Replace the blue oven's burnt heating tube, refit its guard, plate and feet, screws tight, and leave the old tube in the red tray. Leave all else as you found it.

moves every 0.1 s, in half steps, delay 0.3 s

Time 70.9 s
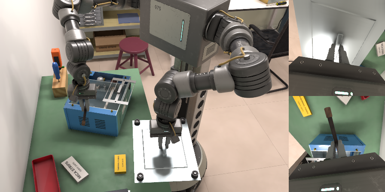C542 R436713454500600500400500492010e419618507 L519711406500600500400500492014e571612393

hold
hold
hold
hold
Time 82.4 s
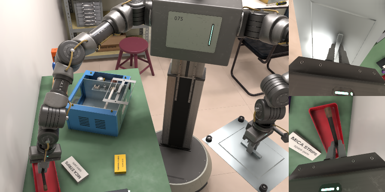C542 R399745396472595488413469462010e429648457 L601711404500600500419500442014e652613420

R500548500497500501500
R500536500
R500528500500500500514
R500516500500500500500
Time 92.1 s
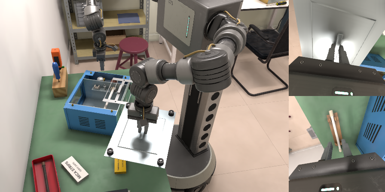C542 R437739567500600500511500401030e422636616 L498711425500600500402500521014e544613397

R501560503e505546498
R502556501e508552502
R500548500e508546502
R502540501e507538499
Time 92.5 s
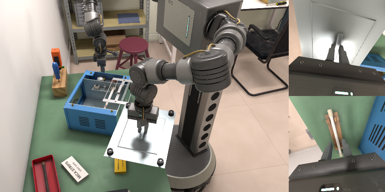C542 R438750568500600500511500401030e423643615 L498711424500600500402500521014e544613397

R500524500
R502510501500500500500
hold
R502498501500500500493
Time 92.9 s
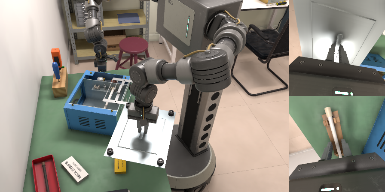C542 R438758568500600500511500401030e424650615 L498711425500600500402500521014e544613397

hold
hold
R500500500500500500493
hold
R500500500500500500493
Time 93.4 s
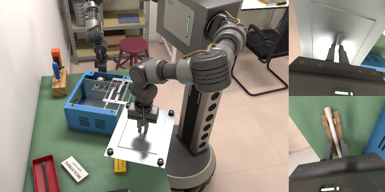C542 R438758568500600500511500401023e424650615 L498711425500600500402500521014e544613397

hold
R500500500500500500497
hold
R500500500500500500497
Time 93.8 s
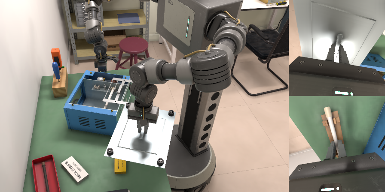C542 R438758568500600500511500401010e424650615 L498711424500600500402500521014e544613397

R500500500500500500497
R500500500500500500497
R500500500500500500497
R502500501500500500497
R502500501500500500497
R502500501500500500497
R500490500500500500497
R500474500500500500497
R500456500500500500497
R499440502500500500497
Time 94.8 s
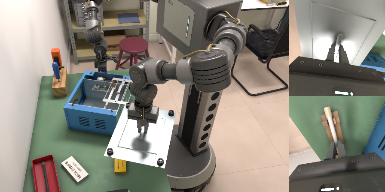C542 R438758568500600500511500401010e424650615 L498711424500600500402500521014e544613397

R500422500500500500497
R502400501500500500497
R502384501500500500497e498420517
R500378500500500500497e502412514 Le500500500
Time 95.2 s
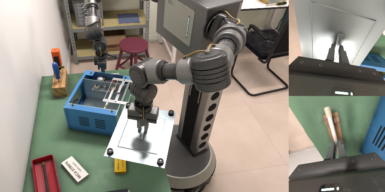C542 R437749568500600500511500401010e423644617 L498711424500600500402500521014e544613397

R500382496500502500497
R499394484501506498497
R498420472503514499497
R497454465503528499497
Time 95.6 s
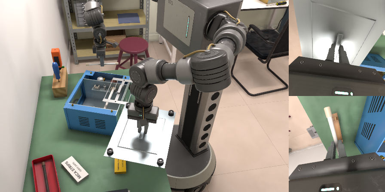C542 R437727568500600499510499401010e424628620 L498711425500600500402500521014e544613397

R498482459500538500497
R496494451500542500500
R497498447500542500500
R496500445500542500497
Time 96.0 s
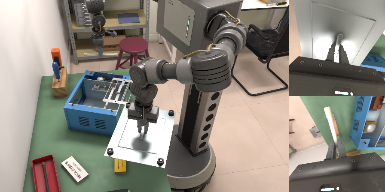C542 R437714562500600500498500400010e423621615 L498711425500600500402500521014e544613397

R496500445498542499497e495494444
R496500445498542499497
R496498445500542500497
R496500445500542500500
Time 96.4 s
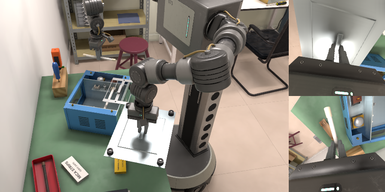C542 R436713552500600500470500405010e421620604 L498711425500600500402500521014e544613397

R496500446499542502497
R496500446499542502500
R496498445500542500500e503492445
R496498445500542500497e506478443
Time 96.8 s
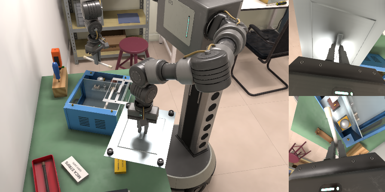C542 R436713541500600500444500417010e421620594 L498711425500600500402500521014e544613397

R496498445500542500500e507480445
R496498445499542502500
R496498445498542499500
R496500446498542499500
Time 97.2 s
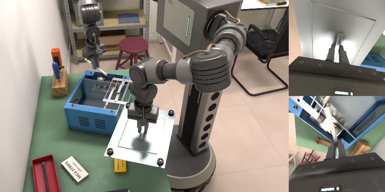C542 R435713531500600500423500436010e422618583 L498711425500600500402500521014e544613397

R496500446500542500500
R496500445499542502500
R496498445499542502500
R498500445500542500500e514502449
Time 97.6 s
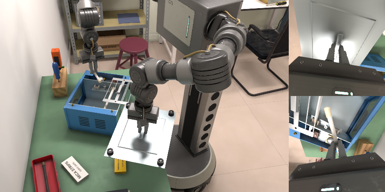C542 R434713520500600500408500460010e423620573 L498711424500600500402500521014e544613397

R497500447500542500500e519490445
R496500453500542500500e518490451
R497500461498542499500e515500461
R498500468498538499500
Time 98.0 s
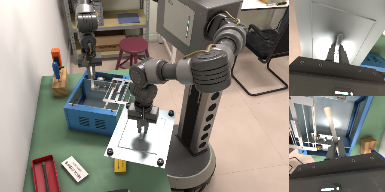C542 R433713509500600500401500487010e426620563 L498711424500600500402500521014e544613397

R498508472499528502500
R498518472
R498522477500504500500
R498514486
